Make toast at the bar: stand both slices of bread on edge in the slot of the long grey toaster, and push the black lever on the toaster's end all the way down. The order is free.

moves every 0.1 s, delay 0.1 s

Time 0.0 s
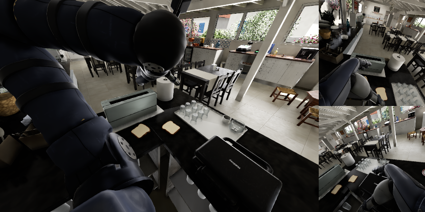C536 R578561263436556552563499578096t515488623i521606624m504606625r487607622l472604602e606590161 L500537337544568559580500440096t515512623i521394624m504394625r487393622l472396602e422502311

hold
Lm500502500
Li498500500m500519499r500511501l500502501
Li496500500m500544485r500542494l502524507
Li495500500m502555462r502563467l506554496
Lm502541456r503550448l507561468
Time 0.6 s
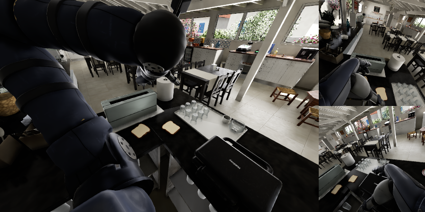C536 R578561263436556552563499578096t515488623i521606624m504606625r487607622l472604602e606590161 L500537337544568559580500440086t515512623i518395624m504428617r487423620l473411608e423502311

Li498500500m502517469r502523457l505538455
L500500500l501511465
Lm500501494l500500486
Lm500500496r500500498l501500497
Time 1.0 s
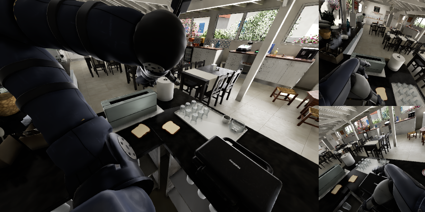C536 R578561263436556552563499578096t515488623i521606624m504606625r487607622l472604602e606590161 L500537337544568559580500440072t515512623i515395624m506456578r490461570l478462564e423502311

R500497500 L500497500r500500498l501500498
R500491500e500491500 L500491500r500500498e500491500
R500483500e500483500 L500483500r500500498e500482500
R499477500e501478501 L499477500l500500499e500479500
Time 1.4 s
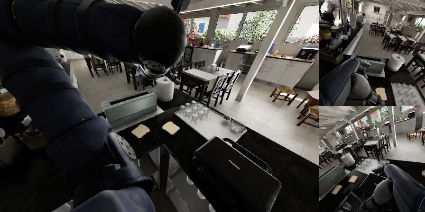C536 R578560263436556552563499578096t515488623i521606624m504606625r487607622l472604602e606591161 L500537338544568559580500440072t515512623i515395624m506456575r490461568l479462561e422504311

R499475500e502477502 L499475499e499479499
R500477500e501478501 L500477499r500499499l500499499e500479499
R500480500e500480500 L500480500e500480500
R500480500e500480500 L500480500r500499499e500480500
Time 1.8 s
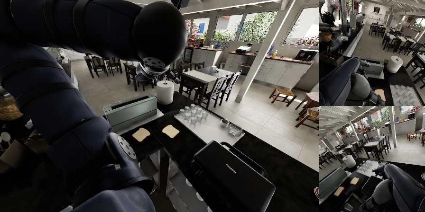C536 R578559263436556552563499578096t515488623i521606624m504606625r487607622l472604602e607590162 L500536337544568559580500440072t515512623i515394624m506456575r490460567l479461560e422503311

R500481500e499481499 L500481500e500480500
R500486500e498484497 L500486500e501480501
Re498492497 L500494500e501488502
hold
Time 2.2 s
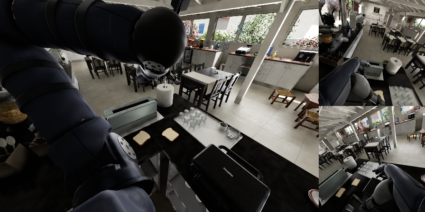C535 R578561263436556552563499578096t515488623i521606624m504606625r487607622l472604602e606590161 L500537337544568559580500440072t515512623i515394624m506456575r490460566l479461560e422503311

R500500500
hold
hold
hold
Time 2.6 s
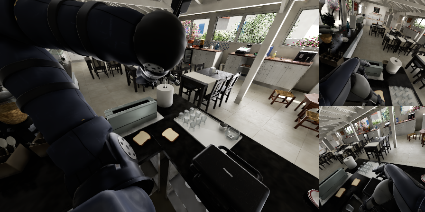C536 R578561263436556552563499578096t515488623i521606624m504606625r487607622l472604602e606590161 L500537337544568559580500440072t515512623i515394624m506456575r490460566l479461560e422502311

L500501500499500499500
L501504501497499497500
L503507503495498494500e498503501
L505511505492497491500e496504501
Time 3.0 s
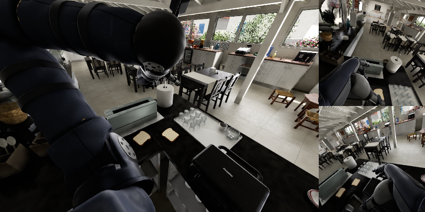C535 R578561263436556552563499578096t515488623i521606624m504606625r487607622l472604602e606590161 L500539338546568557580496441072t515512623i515394624m506456575r490460566l479461560e423503312

L506515506488495487500e495506504
L507519506485493484500e494508506
L509522507483491481500e494510507
L511524507480489478500e493513508
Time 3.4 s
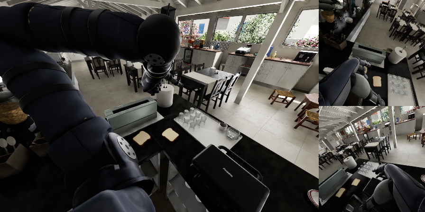C536 R578561263436556552563499578096t515488623i521606624m504606625r487607622l472604602e606590161 L504546340556568548581468452072t515512623i515394624m506456575r490460566l479461560e421505314

L513525506477486476500e492514509
L515526506474483474500e493516510
L516526507472479473500e492517511
L517525508470476472500e493519511
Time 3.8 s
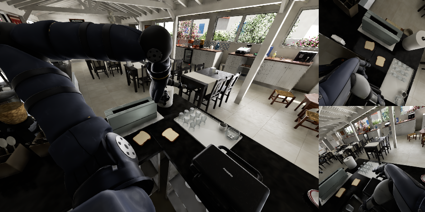C536 R578561263436556552563499578096t515488623i521606624m504606625r487607622l472604602e606590161 L511557343570559540568427491072t515512623i515394624m506456575r490460566l479461560e418511318

L518524509468473472500e493520511
L519523511466470473500e494521512
L518523514464467474500e495523513
L517524517462464475500e495523512
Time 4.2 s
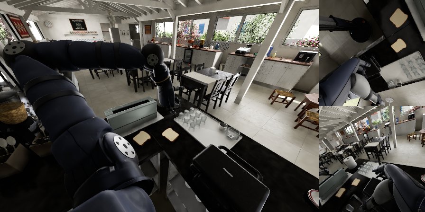C536 R578561263436556552563499578096t515488623i521606624m504606625r487607622l472604602e606590161 L519568347574550545523419553072t515512623i515394624m506456575r490460566l479461560e415520323

L516524520461463477500e496523512
L514526523460462479500e498523512
L511529526460461481500e498523511
L507531528461462484500e500522511
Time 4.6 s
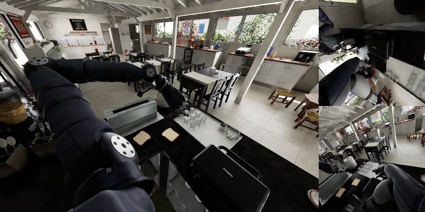C536 R578561263436556552563499578096t515488623i521606624m504606625r487607622l472604602e606590161 L525578356564556553466459585072t515512623i515394624m506456575r490460566l479461560e414530328

L504534529462462486500e500521510
L500538529464463487500e501520509
L497540528467464489500e502519509
L493541526470466491500e502518508
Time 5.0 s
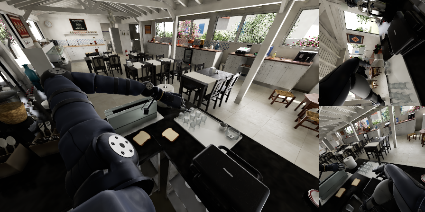C536 R578561263436556552563499578096t515488623i521606624m504606625r487607622l472604602e606590161 L526596370546576546416522549072t515512623i515394624m506456575r490460566l479461560e414539333

L490542523473468492500
L488541520476470494500
L486539517479473495500
L485536514482476496500
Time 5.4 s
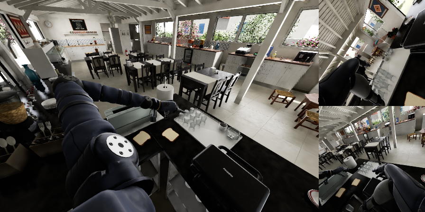C536 R578561263436556552563499578096t515488623i521606624m504606625r487607622l472604602e606590161 L521615380536588531409541492072t515512623i515394624m506456575r490460566l479461560e416547337

L486532511486479497500
L487528509489482498500e505504505
L490521506491486499500e504503504
L492515503494490499500e502503502
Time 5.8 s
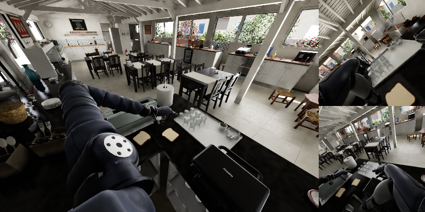C536 R578561263436556552563499578096t515488623i521606624m504606625r487607622l472604602e606590161 L515629384532592522419539457072t515512623i515394624m506456575r490460566l479461560e417552339

L495509502497494500500
hold
L499501500500500500500
hold
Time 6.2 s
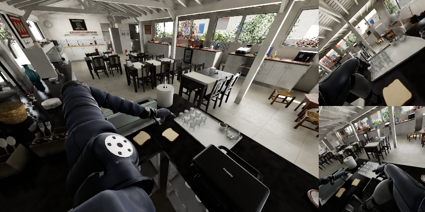C536 R578561263436556552563499578096t515488623i521606624m504606625r487607622l472604602e606590161 L513633385531593521423537449072t515512623i515394624m506456575r490460566l479461560e418552340

hold
L500503499t500498500i500501500
L499509497t500490501i500509501
L499516495t500487501i500512501
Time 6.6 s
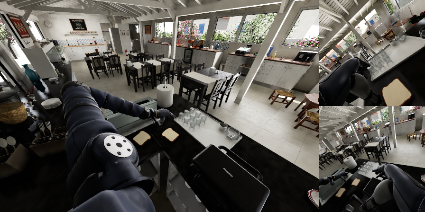C536 R578561263436556552563499578096t515488623i521606624m504606625r487607622l472604602e606590161 L513634385531593521423538449070t515511623i515396624m506456575r490460566l479461560e418553340

L498524494t500487499i500516495
L496532491t500488493i500514489
L496536489t500487485i500514484
L497533491t501489485i501511488
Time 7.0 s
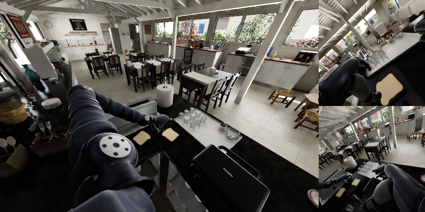C536 R578561263436556552563499578096t515488623i521606624m504606625r487607622l472604602e606590161 L512644382531593521423537449044t515495622i516415620m506456575r490460566l479461560e420558342

L497527492t501489489i501510494
L497519494t501488495i501509498
L498512496t501493498i501505499
L499506498i501505500
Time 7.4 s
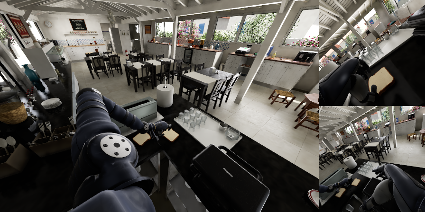C536 R578561263436556552563499578096t515488623i521606624m504606625r487607622l472604602e606590161 L511656378531593521423538449022t516480607i517429608m506456575r490460566l479461560e424562345

Lt500499500i500501500
Lt500500499i501505498m500500499r500500499l500500499
Lt500499500i500502500m500500499
Lt500498500i500502500
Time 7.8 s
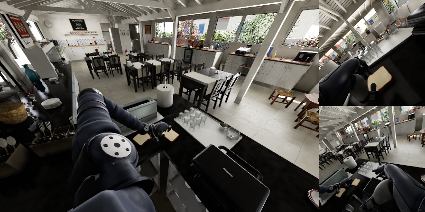C536 R578561263436556552563499578096t515488623i521606624m504606625r487607622l472604602e606590161 L511658378531593521423537449016t517476606i518434607m506456574r490460566l479461559e425563345

Lt501491498i501507498m500500498r500500498l500500498
L500503501499500501500t500498500i500500501m500500501r500500501l500500501
L500508502498500502500t500499501r500500501
L501516504497500505500
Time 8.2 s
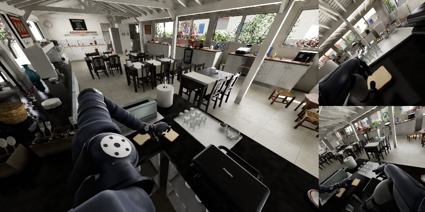C536 R578561263436556552563499578096t515488623i521606624m504606625r487607622l472604602e606590161 L511659378530593520422536449009t517471605i518437607m506457573r490460566l478461559e425563345

L501523506496499507500
L502526506495499507500
L502525506495499507500l501500500
L502521505496500506500
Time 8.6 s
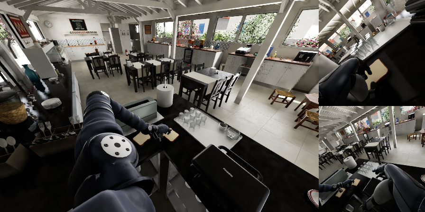C536 R578561263436556552563499578096t515488623i521606624m504606625r487607622l472604602e606590161 L511669381521597514420525446011t517472607i518434608m506456574r490460566l478461560e430567348

L502515503498500504500
L501510502
L501506501t500497500i500503500
L500503501501500499500t500495500i500505500
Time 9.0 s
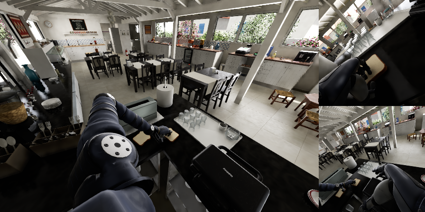C536 R578561263436556552563499578096t515488623i521606624m504606625r487607622l472604602e606590161 L512675382516598511419520445011t517472607i518435608m506456574r490460566l479461560e435571350

L500500501502500497500i500505500
L499500500504500495500i501505500
L499500499504500494500i501506500
L500500499504500493500t500498500i501506500
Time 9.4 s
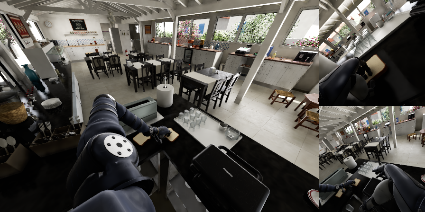C536 R578561263436556552563499578096t515488623i521606624m504606625r487607622l472604602e606590161 L512675382521597515420526446004t517467607i518440608m506457574r490460566l479461560e435572350

L500501500504500493500t501497499i501506499
L500501500504500494500t501496499i501506499
L501502500504500495500i500506499
Lt500497500i500505499
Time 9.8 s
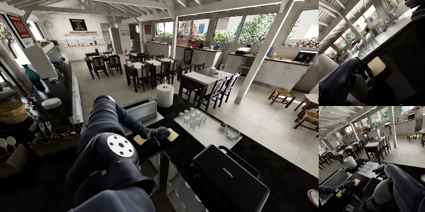C535 R578561263436556552563499578096t515488623i521606624m504606625r487607622l472604602e606590161 L512675383530593521423537448000t517464606i519446608m506457574r490460566l479461560e434574349

L501502499501500498500t500497500i501505498
Lt500496500i501505498
L500502500500500500500t501495499
Lt501499499i500501499
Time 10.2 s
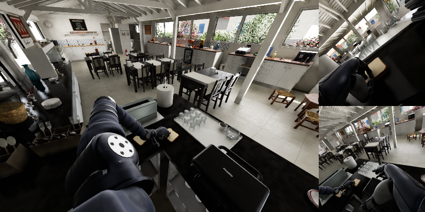C535 R578561263436556552563499578096t515488623i521606624m504606625r487607622l472604602e606590161 L512675382532592522424539448000t517463607i519449609m506457574r490460566l479461560e435575349

Lt501496498i501504497m500500499r500500499l500500499
L501500501501500499500t501493496i501507495m500500497r500500497l500500497
L501498501501500498500t501492496i501508495
L501494501502500497500m500500497r500500497l501500497
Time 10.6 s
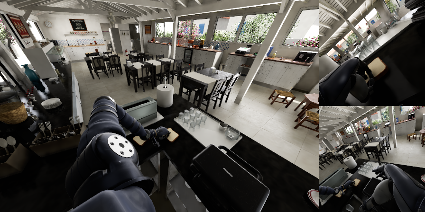C536 R578561263436556552563499578096t515488623i521606624m504606625r487607622l472604602e606590161 L512674382533592523424540449000t517463607i519449608m506456572r490460564l479461558e435575349

L502489502503500496500m500500497r500500497l501499498
L504484503503500496500m500500497l501499498
L505480505502500496500m500500497r500500497l500500498
L508476508502500497500m500500497l500500498
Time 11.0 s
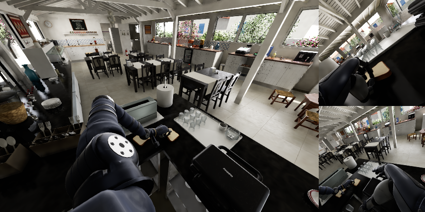C536 R578561263436556552563499578096t515488623i521606624m504606625r487607622l472604602e606590161 L514669384538589526426546450000t517462607i521449608m506456569r490460561l479460555e433573349

L510475510m500500497r500499497l500500498
L513474512499500501500m500500497l500499498
L514474514498500502500m500500497r500499498l500499498
L513474515498498502500m500499498r500499498
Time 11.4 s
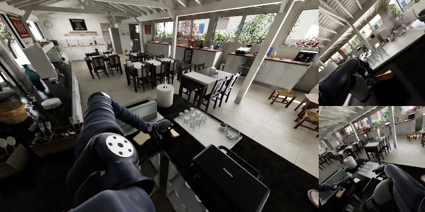C536 R578561263436556552563499578096t515488623i521606624m504606625r487607622l472604602e606590161 L519658389539589526427547450000t517462607i521449608m506456565r490459558l479459553e431569348

L510475516499496502500m500499498l500499499
L504474515499493502500r499499499l500499499
L498473514499489502500r499499499
L491473512499486501500r500498499
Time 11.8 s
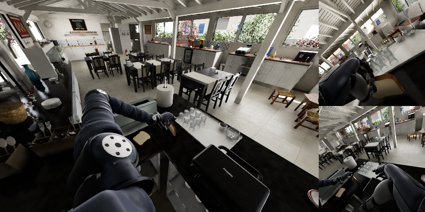C536 R578561263436556552563499578096t515488623i521606624m504606625r487607622l472604602e606590161 L522648395534590527429544445000t517462607i521449608m506455563r490458556l478458551e429565347

L485474509500484500500
L482473509500482500500r500499500
L481473509500482500500
L481472510500482500500
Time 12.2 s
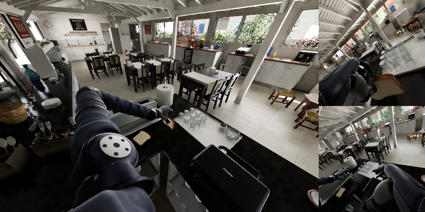C536 R578561263436556552563499578096t515488623i521606624m504606625r487607622l472604602e606590161 L515634400526590534447543427000t518462607i521449608m506455563r490457556l478458551e424561345

L481472510500481500500
L482472509500481501500e492497495
L482473509500482501500e494499496
L482473510500482500500e496499497
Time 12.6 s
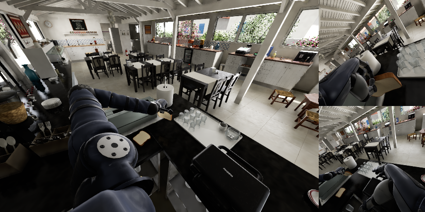C536 R578561263436556552563499578096t515488623i521606624m504606625r487607622l472604602e606590161 L506621405515590540469543415000t518462607i521449608m506455563r490457556l478458551e420557342

L482472510500482500500
L482473509500482500500
L482473509500482500500
L482473510500482500500
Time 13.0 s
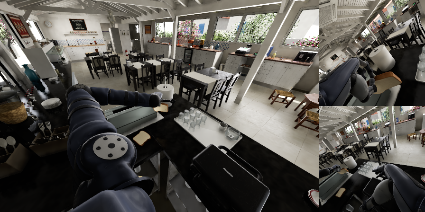C536 R578561263436556552563499578096t515488623i521606624m504606625r487607622l472604602e606590161 L497609409504591542494542410000t518462607i521449608m506455563r490457556l478458551e419557341

L482473511499482500500
L480477512498482500500
L478481513498482500500
L474486514497483499500
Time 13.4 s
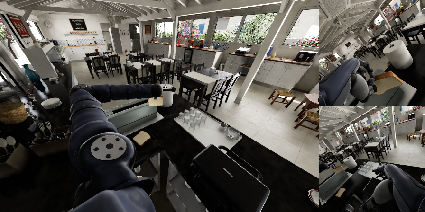C536 R578561263436556552563499578096t515488623i521606624m504606625r487607622l472604602e606590161 L488599414492591540519540411000t518462607i521449608m506455563r490457556l478458551e421557342

L472491515496483498500
L470494516495483497500
L469496517494484497500
L469497517494484497500
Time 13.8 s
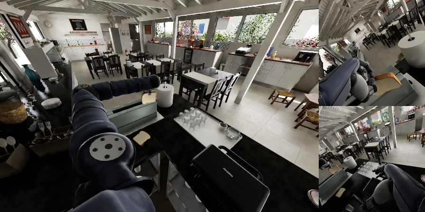C536 R578561263436556552563499578096t515488623i521606624m504606625r487607622l472604602e606590161 L475595421487594530543533416000t518462607i521449608m506455563r490457556l478458551e422558344

L470498516494484497500
L474498514495486497500
L479498511496489498500
L485498507497492499500
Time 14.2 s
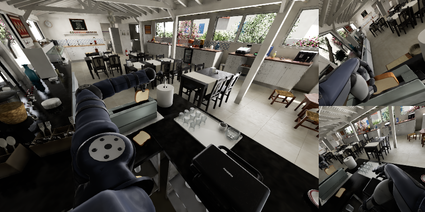C536 R578561263436556552563499578096t515488623i521606624m504606625r487607622l472604602e606590161 L463594427486597518563523426000t518462606i521449608m506455563r490457556l478458551e425559345

L491498504498495499500
L495499502
hold
hold
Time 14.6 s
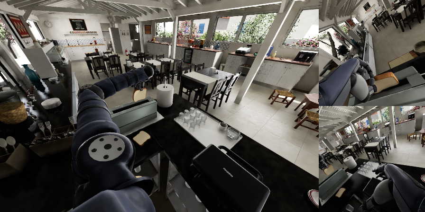C536 R578561263436556552563499578096t515488623i521606624m504606625r487607622l472604602e606590161 L459594429486598515567520429000t518462606i521449608m506455563r490457556l478458551e426559346

L500500500
hold
hold
hold
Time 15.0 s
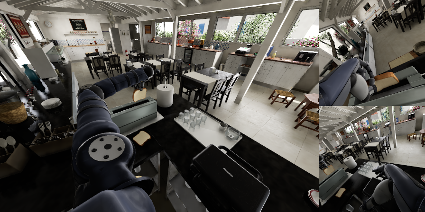C536 R578561263436556552563499578096t515488623i521606624m504606625r487607622l472604602e606590161 L459594429486598515567520429000t518462606i521449608m506455563r490457556l478458551e426559346

hold
hold
hold
hold
